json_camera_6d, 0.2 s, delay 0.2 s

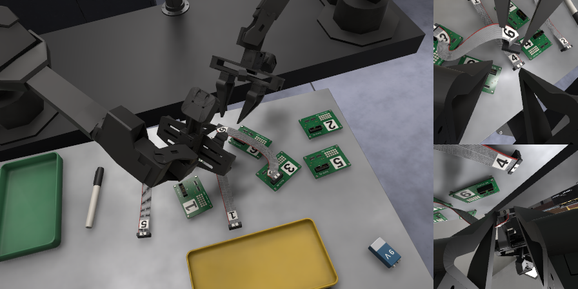R 4 -27 688, 47 -31 82, -82 -49 29, 24. L 32 -61 715, -30 91 28, -86 -38 35, 36. Camera 630, -9 -55 -83
{"right": {"position": [0.004, -0.027, 0.688], "rotation": [-0.313, 0.814, 0.489, -0.823, -0.490, 0.289], "gripper": 0.024}, "left": {"position": [0.032, -0.061, 0.715], "rotation": [-0.425, 0.134, -0.895, -0.855, -0.383, 0.349], "gripper": 0.036}}

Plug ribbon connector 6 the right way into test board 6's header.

{"right": {"position": [0.007, -0.025, 0.686], "rotation": [-0.619, 0.576, 0.533, -0.626, -0.772, 0.107], "gripper": 0.014}, "left": {"position": [0.072, -0.057, 0.729], "rotation": [-0.436, 0.181, -0.882, -0.873, -0.324, 0.365], "gripper": 0.036}}
